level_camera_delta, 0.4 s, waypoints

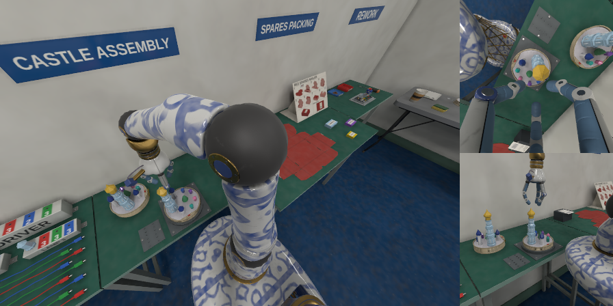R -246 484 311, -5 100 0, -59 -3 80, 40, tips 0 -29 146, 24 14 147, -24 14 147. Base. Camera 739, 0 73 68, 100 0 0

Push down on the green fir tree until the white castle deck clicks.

R540560530491489510485t500507500i492495500m507496500 B500500500
